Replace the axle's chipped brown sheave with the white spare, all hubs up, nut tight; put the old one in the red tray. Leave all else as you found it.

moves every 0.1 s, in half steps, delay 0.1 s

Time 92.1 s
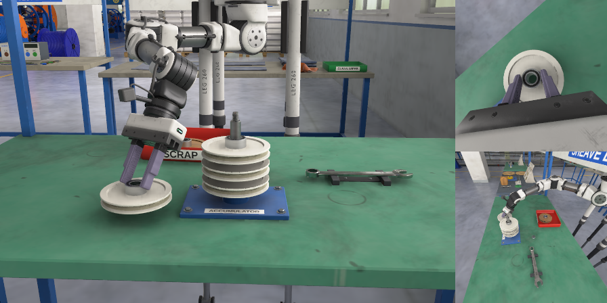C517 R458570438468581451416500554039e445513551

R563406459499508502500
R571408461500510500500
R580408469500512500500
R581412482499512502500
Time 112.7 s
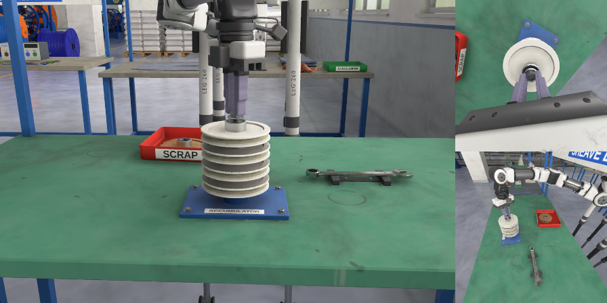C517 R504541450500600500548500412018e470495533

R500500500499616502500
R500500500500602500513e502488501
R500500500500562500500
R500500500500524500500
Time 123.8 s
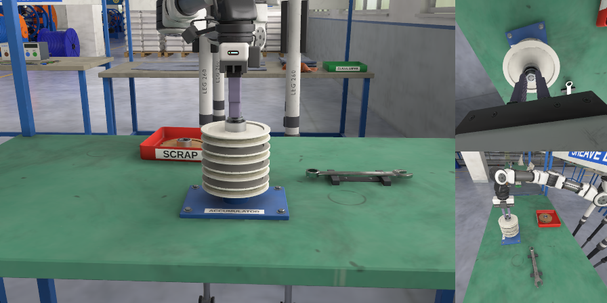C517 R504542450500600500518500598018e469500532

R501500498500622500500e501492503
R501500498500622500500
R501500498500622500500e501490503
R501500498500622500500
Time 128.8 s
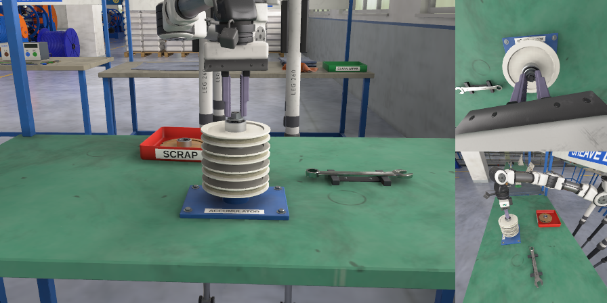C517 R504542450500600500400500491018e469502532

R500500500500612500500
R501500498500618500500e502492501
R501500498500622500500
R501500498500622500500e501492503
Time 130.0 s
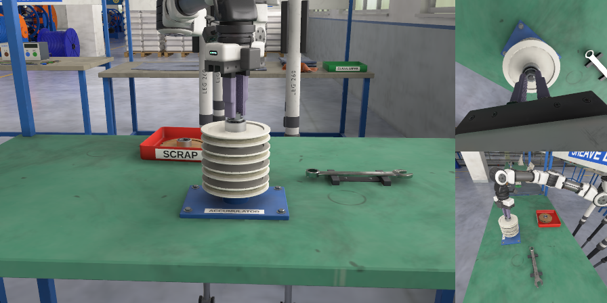C517 R504542450500600500575500566018e469499532

R501500498500622500500
R501500498500622500500e502488504
R501500498498622499500
R501500498498624499500e499492502
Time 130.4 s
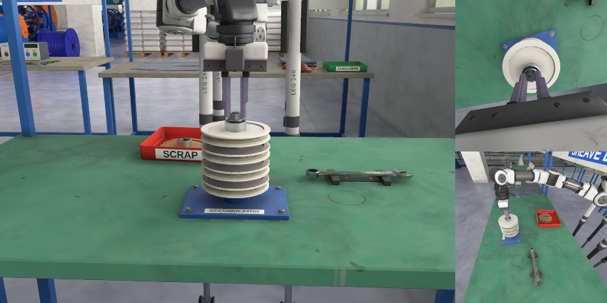C517 R504542450500600500600500494018e469498532

R501500498500624500500
R501500498500622500500e503486502
R501500498500622500500
R500500500500620500500
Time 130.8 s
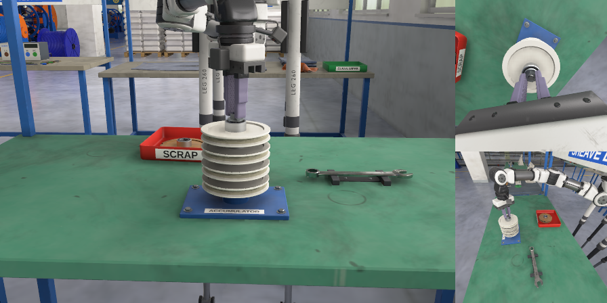C517 R504543450500600500548500412018e469496533

R500500500500614500500e501490503
R500500500500602500513
R500500500500564500500
R500500500500524500500
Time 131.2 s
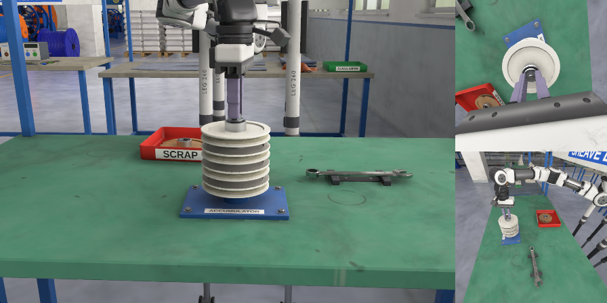C517 R504543450500600500468500405018e469494533

hold
R500500500500492500500
R500500500500458500500e500500500
R500502500500418500500
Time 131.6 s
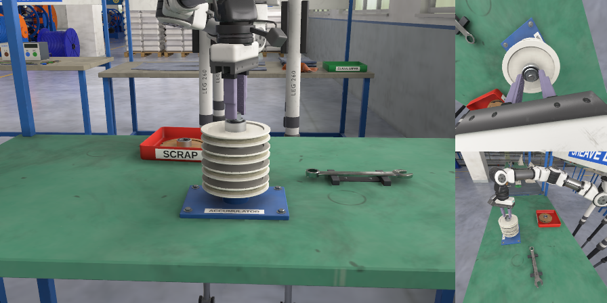C517 R504542450500600500460500408031e469494533

R500500500500392500500e498506499
R500500500500382500500
R500500500500378500500e498510499
R500502500500378500500
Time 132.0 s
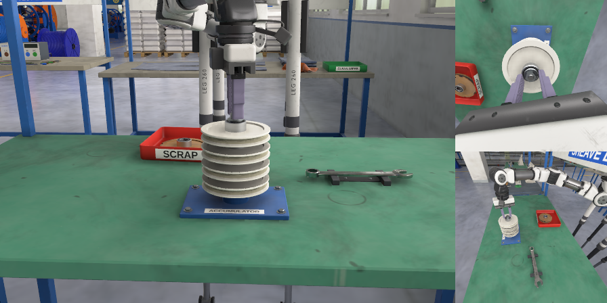C517 R504542450500600500529500404031e469495533

R500500500500378500500e498508499
R500500500500378500500
R500498500500378500500e500504500
R501500498500378500500
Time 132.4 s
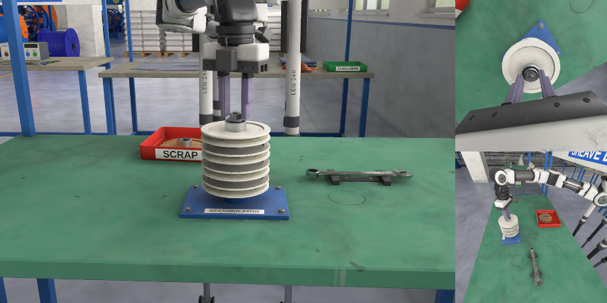C517 R504543450500600500593500463031e469498532

R501500498500378500500e500506500
R500502500500378500500
R500500500500378500500e499504502
R500500500500378500500
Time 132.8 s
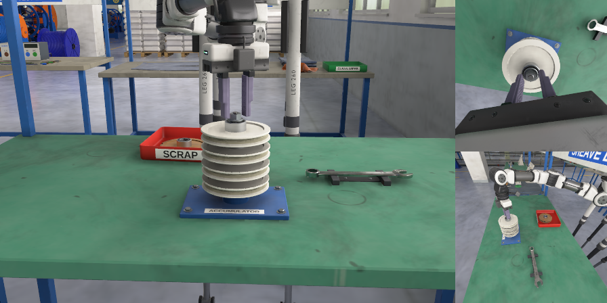C517 R504543450500600500587500549031e469499532

R500498500500378500500e500504500
R500500500500378500500
R500500500500378500500e499504502
R500502500500378500500
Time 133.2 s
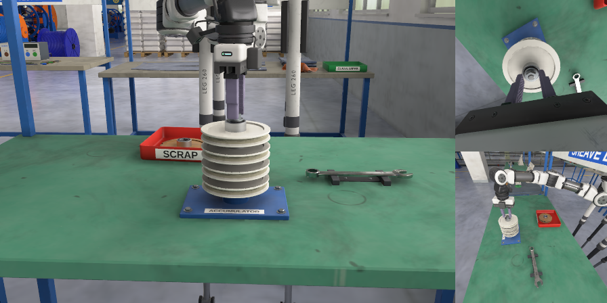C517 R504542450500600500516500599031e469500532

R500500500498378499500e497502501
R500500500498378499500
R500500500500378500500
R502502501500378500500e500506500
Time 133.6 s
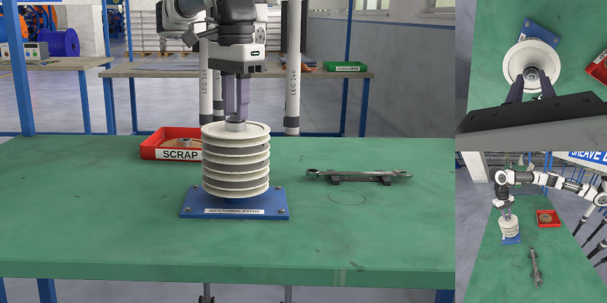C517 R504543450501600500433501575031e468501532

R500500500500384500500
R497498501499398502469e500498500
R500500500500436500500
hold
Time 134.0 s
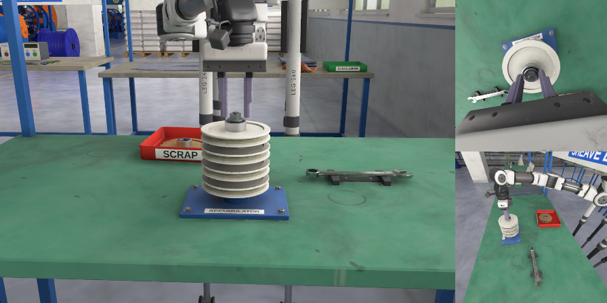C517 R504543450500600500400500501031e469502531

hold
hold
hold
hold
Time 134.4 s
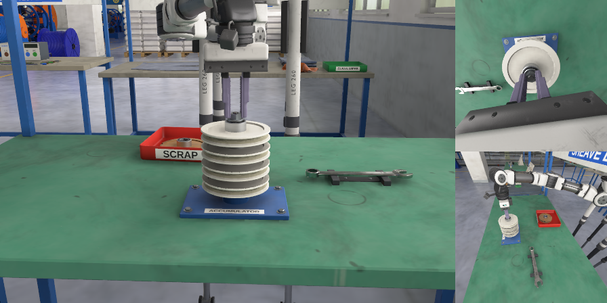C517 R504543450500600500400501491018e469502531

hold
R500500500500542500500
R500500500500586500500e499496502
R500500500500610500500
R502500501500616500500e499492502
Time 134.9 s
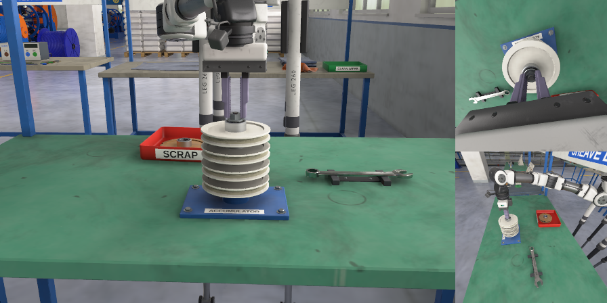C517 R504543450501600500402501521018e469502532

R502500501500620500500
R502500501500622500500
R501500498500624500500e500496500
R501500498500622500500
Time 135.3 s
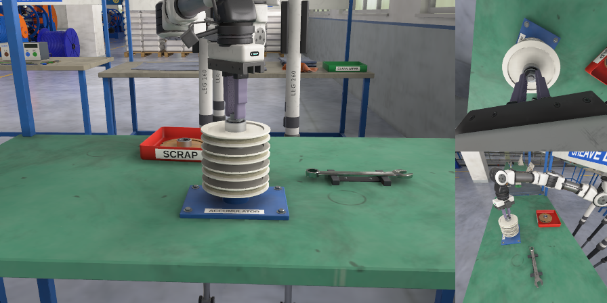C517 R504543450501600500453501588018e468502532

R501500498500622500500e502490501
R501500498500622500500
R501500498500622500500e502490501
R501500498500622500500
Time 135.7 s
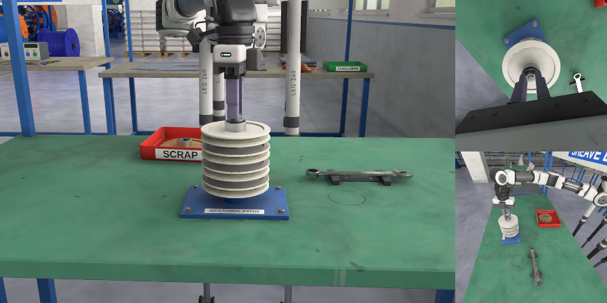C517 R504543450500600500539500592018e468500532

R501500498500622500500e502492501
R501500498500622500500
R501500498500624500500e502494501
R501500498500624500500
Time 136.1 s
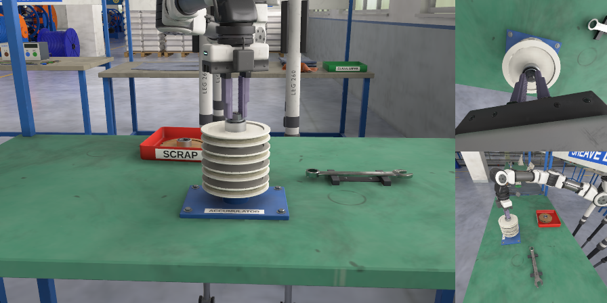C517 R504543450500600500596500528018e468499532

R501500498500622500500e503486502
R501500498500622500500
R501500498500622500500
R501500498500620500500e502492501
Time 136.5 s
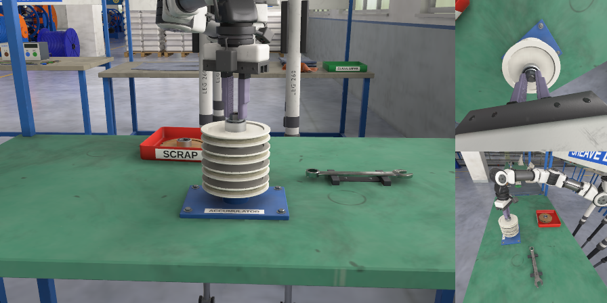C517 R504543450500600500581500442018e469497533

R501500498500614500500
R500500500500602500527e501490503
R500500500500564500500
R500500500500524500500
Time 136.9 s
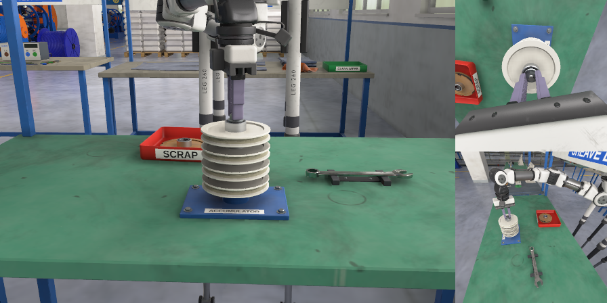C517 R504543450500600500513500401018e469495533

hold
hold
hold
hold
hold
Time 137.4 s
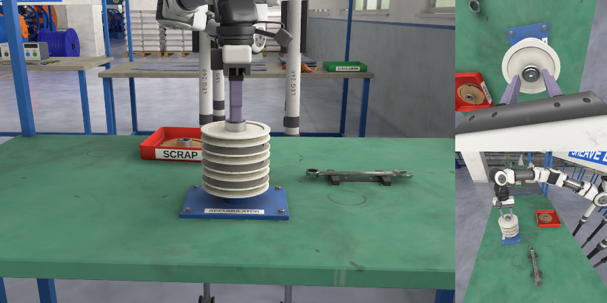C517 R504543450500600500502500400045e469495533

R500492500
R500480500500500500495
R503464499
R508452502
R523446512500500496500
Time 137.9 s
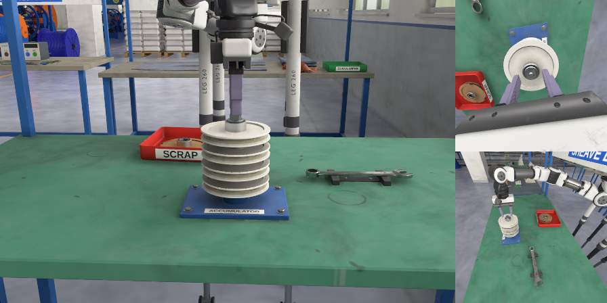C517 R504539450500600500502500400045e470494533

R540446522499502490500e499474509
R563460534498502487500e493478512
R582478543501502484500e489492510
R594504546501502479500e483510508
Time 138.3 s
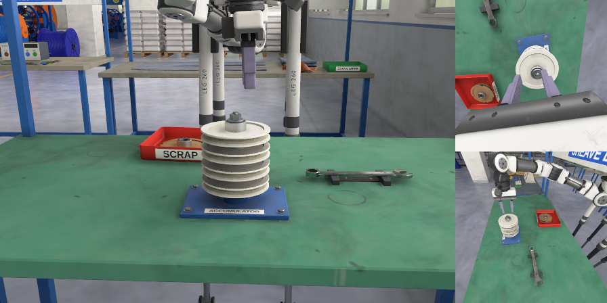C517 R513529455506600499501499400040e470489534

R596524547500502477500e477524507
R594542549500502474500e474536505
R592554545501502472500
R587564542501504472500
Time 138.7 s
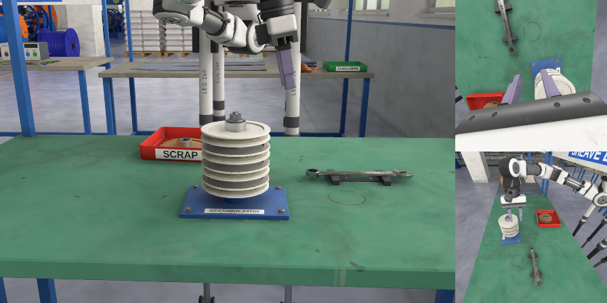C517 R532533465521598499500499400040e466493536

R584570540499504471500
R580574538499502471500e479566504
R575578534500502474500
R569582533500502477500
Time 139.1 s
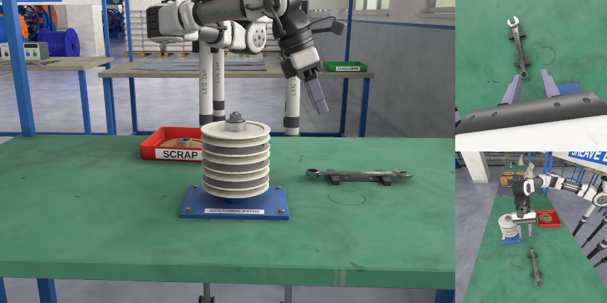C517 R550547473540592498498499400040e461506536

R566584531502502478500
R555578525502500482500e503566499
R546568521499500486500e504552500
R529552513e504536500
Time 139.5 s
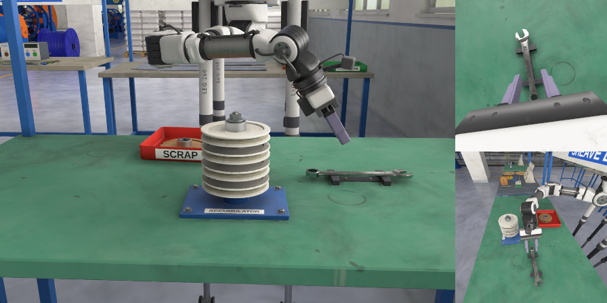C517 R564564479554584498496500400040e461521536

R516534508500500496500e502520501
R508516502e503510499
R502504501
hold
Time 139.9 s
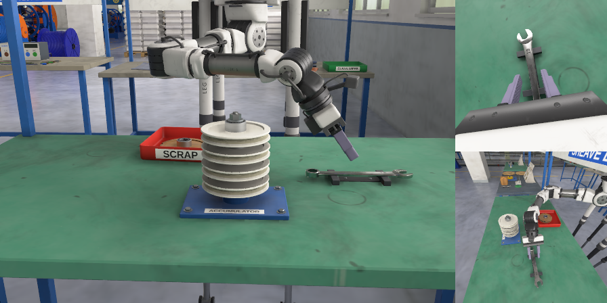C517 R568573481557582498496500400040e462526536

hold
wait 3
R504508500
R510518499500502500500
R513532498
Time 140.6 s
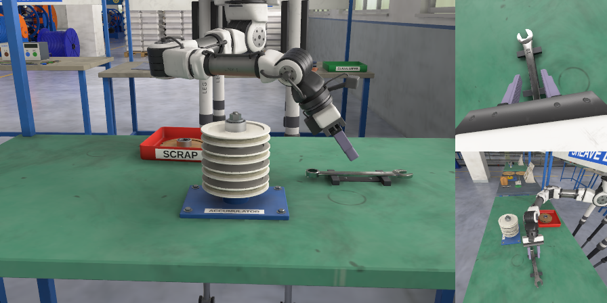C517 R569573481557582498496500400040e462526536

R513540498
R512542500
R509538501
R504526500e503506499
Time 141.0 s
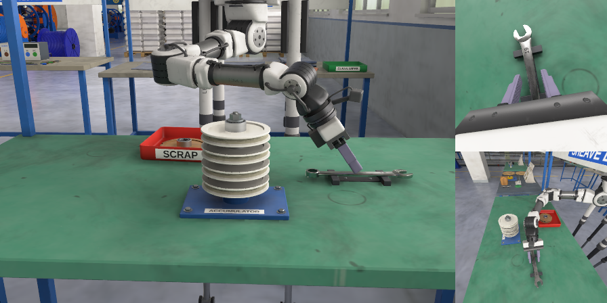C517 R571581481557582498496500400040e464531535

R501514498
hold
hold
R500500500500500500460
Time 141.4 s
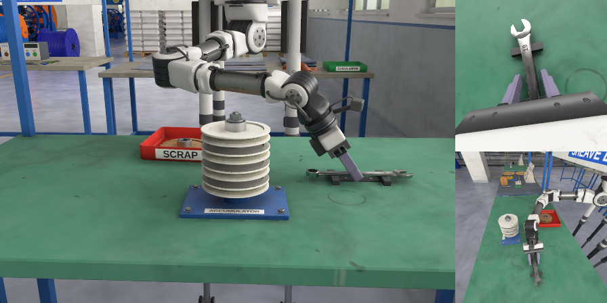C517 R572584481557582498496500400040e465532535

hold
hold
hold
hold
hold
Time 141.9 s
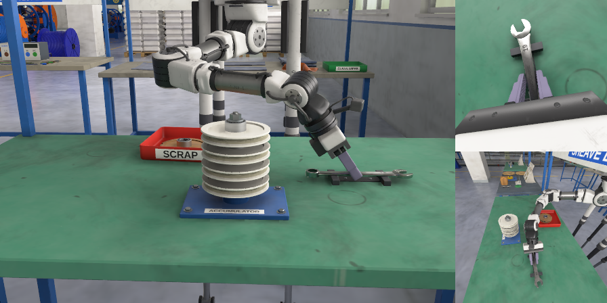C517 R572584481557582498496500400019e465532535

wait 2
R500492500
R498480499
R490458496
R481442493498502499500
